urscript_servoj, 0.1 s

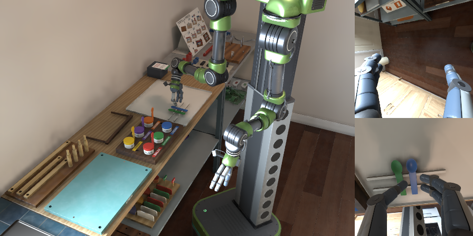R joints 79 -6 92 33 -106 68, 181 -492 61, -8 6 -100, -78 -62 2, 25, tips 0 -22 145, 12 20 146, -12 21 146. L joints 26 -17 121 5 -109 6, 385 357 178, 50 24 -83, -69 -46 -55, 126, tips 0 75 145, 12 -74 147, -12 -74 147. Torso joints 828. Base. Camera 1052 1326 1305, -36 -75 -56, -90 43 0
servoj([1.3851, -0.1134, 1.5980, 0.5730, -1.8582, 1.1798]) # right
rq_move(204) # right
set_thumb([0.000, -0.022, 0.145]) # right
set_index([0.012, 0.020, 0.146]) # right
set_middle([-0.012, 0.021, 0.146]) # right
servoj([0.4513, -0.2987, 2.1033, 0.0835, -1.9067, 0.1117]) # left
rq_move(0) # left
set_thumb([0.000, 0.075, 0.145]) # left
set_index([0.012, -0.074, 0.147]) # left
set_middle([-0.012, -0.074, 0.147]) # left
set_torso([0.828])
set_base([0.000, 0.000, 0.0000])

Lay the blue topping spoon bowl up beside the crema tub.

servoj([1.3860, -0.1096, 1.5618, 0.5675, -1.8310, 1.1601]) # right
rq_move(213) # right
set_thumb([0.000, -0.019, 0.145]) # right
set_index([0.012, 0.018, 0.146]) # right
set_middle([-0.012, 0.018, 0.146]) # right
set_base([0.000, 0.000, -0.0001])
